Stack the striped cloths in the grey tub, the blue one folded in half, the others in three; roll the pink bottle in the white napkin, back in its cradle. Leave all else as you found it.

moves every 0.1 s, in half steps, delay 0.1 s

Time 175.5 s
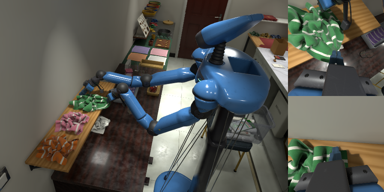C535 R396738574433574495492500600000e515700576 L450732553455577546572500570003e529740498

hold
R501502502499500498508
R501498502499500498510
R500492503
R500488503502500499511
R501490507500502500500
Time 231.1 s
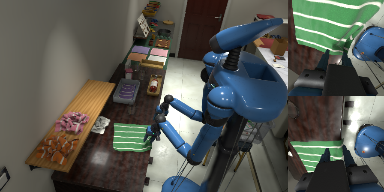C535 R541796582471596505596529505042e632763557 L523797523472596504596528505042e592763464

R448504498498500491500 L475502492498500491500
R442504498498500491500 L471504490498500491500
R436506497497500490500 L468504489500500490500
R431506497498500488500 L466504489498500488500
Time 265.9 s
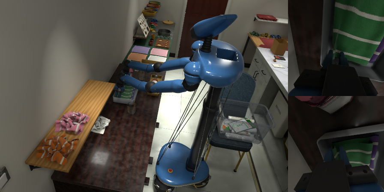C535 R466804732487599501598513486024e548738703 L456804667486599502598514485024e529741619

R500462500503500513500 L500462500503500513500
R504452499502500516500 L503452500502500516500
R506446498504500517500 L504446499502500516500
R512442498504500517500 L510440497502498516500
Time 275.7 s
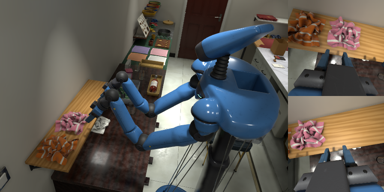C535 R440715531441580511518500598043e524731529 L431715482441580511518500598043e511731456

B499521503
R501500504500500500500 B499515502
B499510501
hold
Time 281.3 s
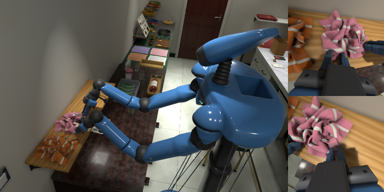C535 R415738519458589482461500592013e513717526 L415737485446575538542485589029e511734439

R506502488
R507498489
R504498492
R502500493
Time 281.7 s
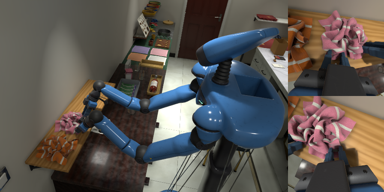C535 R416739517458589482461500592027e514718525 L415737485446575538542485589029e511734439

R503500495
hold
hold
hold
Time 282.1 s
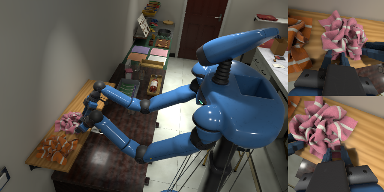C535 R417739516458589482461500592031e514719524 L415737485446575538542485589029e511734439

R500500500501500502500 L500502500
R502502499505504503500 L500504500
R502504499508504504500 L503504500
L503502500
R500504500 L500502500
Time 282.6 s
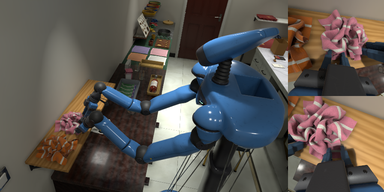C535 R417739516456589486462495593031e515720523 L415737485446575538542485589029e511734439

R500506500 L500504500
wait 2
R501506504502502499500 L499504498
R504506512502506499500
R506506523500510500500
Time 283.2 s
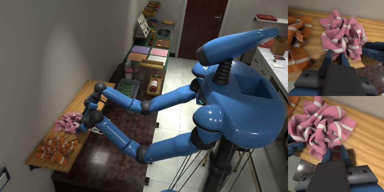C535 R417739516456589487463495593031e515720523 L415738485446575538542485589029e512734439

R509506537500514500500 L498506501
R513506546501516502500
R516506552503518500500
R514508556503520500500
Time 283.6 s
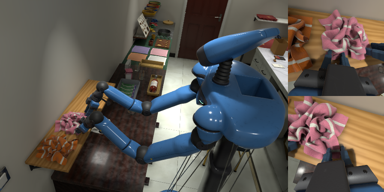C535 R419739524453588492474495596031e518724526 L415738484446575538542485590029e512735439

R512508554501520502500 L498504501
R514508553500518500500
R513508551502516499500
R512508550502514499500
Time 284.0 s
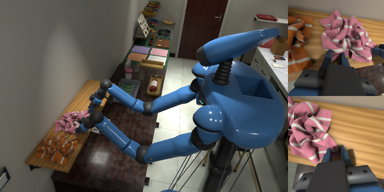C535 R422739533452588498486495599031e520726529 L415738484446575538542485589029e512734439

R513508551500514500500
R512508554501514502500
R514506556503514500500
R512508557502514499500
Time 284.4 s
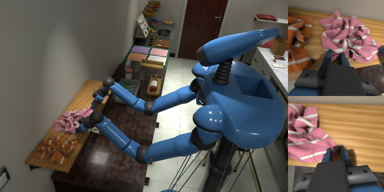C535 R425739543451587503496495600031e522728533 L415738484446575538542485590029e512734439

R512508554500514500500
R511508552501512502500
R510508548503512500500
R511508545502512499500
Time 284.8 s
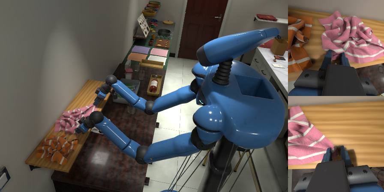C535 R427739554450586508506495600031e523730537 L415738484446575538542485590029e512734439

R508508542502510499500
R507508538502508499500
R507508531500506500500
R503508520500504500500
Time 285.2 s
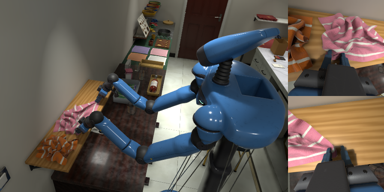C535 R430739563451586512514494599031e525730540 L415738484446575538542485590029e512734439

hold
L498506501
hold
hold
R500508510
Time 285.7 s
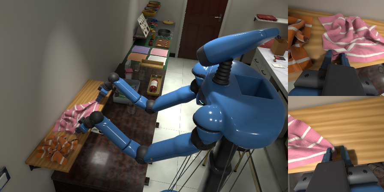C535 R430739565450586512515495599031e525730541 L415738484446575538542485589029e512735439

R502508516
R503508523
R503508526
R504508525
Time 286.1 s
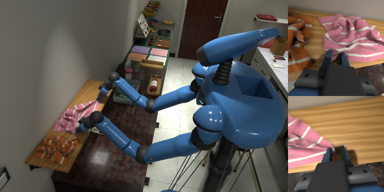C535 R431739568450586512515495599031e525730542 L415738484446575538542485589029e512735439

R505508519
R506510513 L498506501497496500500
R505510509 L498506501494492499500
R505510506 L501506502492486499500
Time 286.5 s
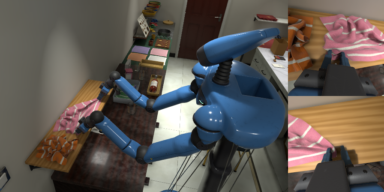C535 R432739570450586512515495599031e526730543 L415738484445575536540487590029e512735439

R505508503 L503508500486482498500
R506510501 L504508499484480500500
R506510501 L504508499487484500500
R508510501 L504506499492490499500
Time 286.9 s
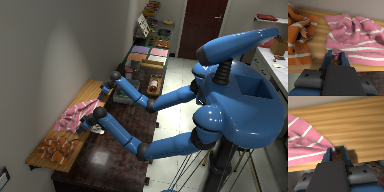C535 R432739571450586512515495599031e526731544 L416738484441578521529496596029e513734443

R508508501 L506506498
R507508499 L506506498
R507508499 L507506499
R506510498500500497495 L507506499500498497494
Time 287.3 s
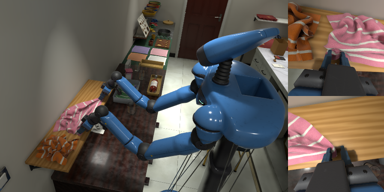C535 R434739571450586512515495599031e527732543 L418738484440578517526498597029e514735445

R503508498 L506506501
R502508496500500497490 L504506505502500499490
R499508496 L502508506
R499508496502500499495 L501508507499500498494
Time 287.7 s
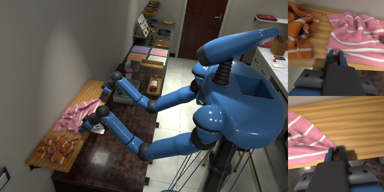C535 R435739570450586512515495599020e527732543 L419738484440578518525498597019e514735445

R498508494 L500506510
R498508494500500497493 L500506510500500497496
R498508494 L501508507
R498508494499500498495 L501508507500500500495
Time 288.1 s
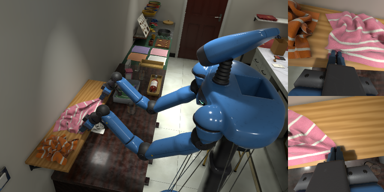C535 R435739568451586513515494599007e527733542 L419738485441579517525498597009e514735446

R497510493 L502506509
R497508493 L502506509
hold
R498510497
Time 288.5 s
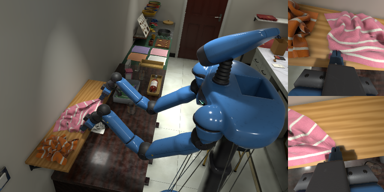C535 R435739567451586513515494599002e527733541 L419738487440578517525498597002e515735446

L500508503
hold
hold
hold
R500498500497500502500 L501498502499496493500
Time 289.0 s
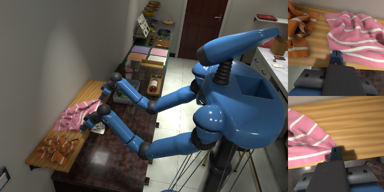C535 R434739567451586513515494599002e527733541 L420738487440578517525498597002e515735446

R504486502495502507500 L506488501496492488500
R507474505493502508500 L510474500496490488500
R512466506493502508500 L516466500497490493500
R517458505496502508500 L520462502
